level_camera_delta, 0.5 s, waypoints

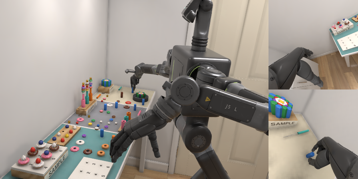R 36 661 1892, 0 100 0, -30 0 95, 14, tips 15 26 124, 15 67 125, 6 44 74, -10 40 66, -21 39 59. L 32 390 576, 0 100 0, 100 0 8, 96, tips 15 12 123, 21 -106 124, 4 -106 125, -13 -107 122, -28 -104 102. Base. Camera 1503, 2 33 94, 100 -7 0

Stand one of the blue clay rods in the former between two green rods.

R500500500500500500491t500506500i500492500m500499500r500500500l500500499 L500500500500500500500 B500500500
